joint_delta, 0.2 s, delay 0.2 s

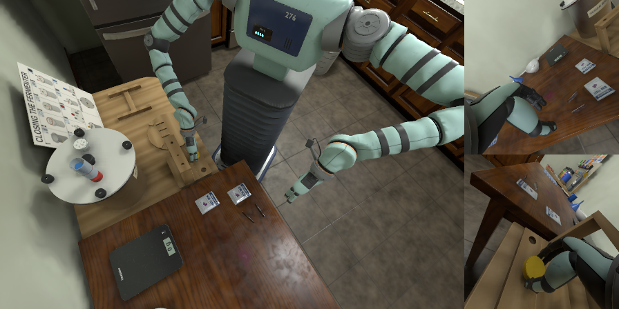R joints 32 43 -73 92 29 -37 51, 389 -133 -1, 0 0 -100, 79 61 0, 38, tips 13 12 105, 18 63 105, 3 62 106. L joints 63 86 -89 125 49 -44 79, 411 289 223, 0 0 -100, -97 26 0, 32, tips 13 -17 104, 17 -61 105, 3 -62 105. Torso joints 356. Base. Camera 696 170 868, -41 -16 -90, -50 87 7

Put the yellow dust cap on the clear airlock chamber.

R485514516571501436529485t501514498i500490498m500494499 L500500500499500500500501t500500499i500500500m500500500 B500500500
